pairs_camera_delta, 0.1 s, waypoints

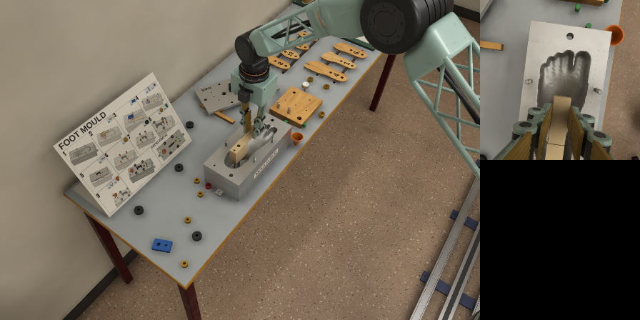R 41 -106 1382, 0 62 79, 80 47 -37, 26. Base. Camera 1187, 1 -62 -79

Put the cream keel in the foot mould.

position x=+0 y=+8 z=+10 rotation rx=-0.3 ry=+0.0 rz=-0.2 grip=-9 | base forward=+0 left=+0 turn_left=+0.0
